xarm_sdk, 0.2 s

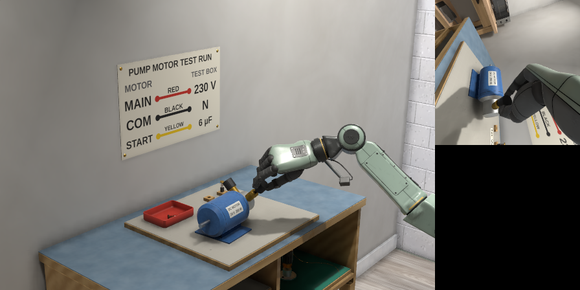R 615 15 137, 68 -13 -72, 52 78 35, 12, tips 20 34 149, 21 76 150, 8 54 76, -13 52 67. Base. Camera 38 1484 751, 42 -86 -30, -90 -44 0
arm.set_servo_cartesian([614.8, 14.9, 136.9, 154.1, 37.0, 129.9])
arm.set_gripper_position(91)
arm.move_thumb(20.0, 33.6, 148.7)
arm.move_index(20.7, 75.9, 150.1)
arm.move_middle(8.4, 54.4, 75.8)
arm.move_ring(-13.4, 51.9, 67.4)
base.move(0.0, 0.0, 0.0)

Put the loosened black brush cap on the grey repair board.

arm.set_servo_cartesian([606.6, -1.8, 152.4, 157.2, 30.3, 126.6])
arm.set_gripper_position(0)
arm.move_thumb(19.0, 43.7, 145.7)
arm.move_index(22.7, 65.9, 147.1)
arm.move_middle(8.4, 53.5, 76.5)
arm.move_ring(-13.4, 52.0, 67.5)
base.move(0.1, 0.0, 0.0)
